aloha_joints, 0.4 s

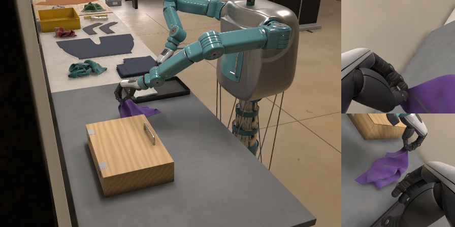R joints 105 45 -119 129 41 -57 83, 433 -136 999, 2 0 -100, 94 34 1, 36, tips 15 21 124, 22 73 126, 4 73 125. L joints 97 -1 -143 54 164 11 -31, 681 -17 963, 34 -20 -92, -76 51 -40, 0, tips 15 -42 122, 21 -55 124, 4 -54 124. Torso joints 371. Base. Camera 1010 1498 1736, -31 -82 -48, -94 35 0
[1.688, -0.021, -2.496, 0.935, 2.857, 0.184, -0.543, 0.00, 0.015, -0.042, 0.122, 0.021, -0.055, 0.124, 0.004, -0.054, 0.124, 1.837, 0.793, -2.084, 2.248, 0.716, -0.995, 1.443, 0.38, 0.015, 0.021, 0.124, 0.022, 0.073, 0.126, 0.004, 0.073, 0.125, 0.371, 0.000, 0.000, 0.000]

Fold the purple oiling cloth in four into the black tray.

[1.740, -0.036, -2.497, 0.869, 2.833, -0.110, -0.536, 0.00, 0.017, -0.055, 0.118, 0.020, -0.046, 0.121, 0.004, -0.051, 0.122, 1.863, 0.787, -2.158, 2.149, 0.782, -0.723, 1.165, 0.39, 0.015, 0.021, 0.124, 0.022, 0.073, 0.126, 0.004, 0.073, 0.125, 0.372, 0.000, 0.000, 0.000]
